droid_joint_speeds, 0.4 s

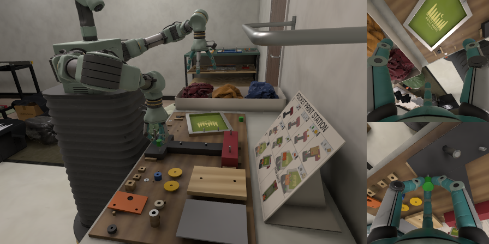R joints 98 44 -116 132 -124 85 -145, 363 -188 90, 0 0 -100, 87 50 0, 19, tips 0 -16 146, 15 8 147, -17 9 147. L joints 107 46 -88 102 -120 127 -77, 478 244 301, 0 0 -100, 0 -100 0, 142, tips 0 82 147, 71 -41 147, -71 -41 147. Torso joints 331. Base. Camera 656 -984 521, -21 90 -39, 98 20 -6

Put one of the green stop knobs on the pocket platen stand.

[-0.06, -0.01, -0.03, -0.03, -0.06, -0.03, 0.03, 0.97, 0.000, 0.000, 0.000, 0.000, 0.000, 0.000, 0.000, 0.000, 0.000, 0.00, 0.00, 0.00, 0.00, 0.00, 0.00, 0.00, 0.00, 0.000, 0.000, 0.000, 0.000, 0.000, 0.000, 0.000, 0.000, 0.000, 0.000, 0.000, 0.000, 0.000]
